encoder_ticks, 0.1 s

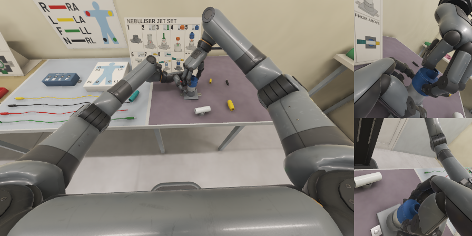R joints 69 35 -40 67 104 -104 -79, 608 -100 104, 1 0 -100, -57 82 0, 40, tips 17 16 123, 26 73 125, 6 72 124, -14 43 56. L joints 57 23 -41 59 119 -61 1, 616 -93 57, -60 -70 -38, -76 65 -1, 43, tips 17 -6 124, 27 -87 125, 6 -44 75, -13 -40 67. Torso joints 519. Base. Camera 121 -3 483, 57 -2 -82, -4 -100 0
2832,2451,1596,2808,3233,870,1154,40,17,16,123,26,73,125,6,72,124,-14,43,56,2700,2305,1587,2715,3403,1353,2062,43,17,-6,124,27,-87,125,6,-44,75,-13,-40,67,519,0,0,2048

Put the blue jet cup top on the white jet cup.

2829,2448,1594,2803,3229,872,1149,25,21,53,112,24,53,120,6,54,118,-13,43,57,2701,2303,1588,2710,3403,1351,2060,43,17,-6,124,27,-87,125,6,-43,75,-13,-40,67,519,0,0,2048
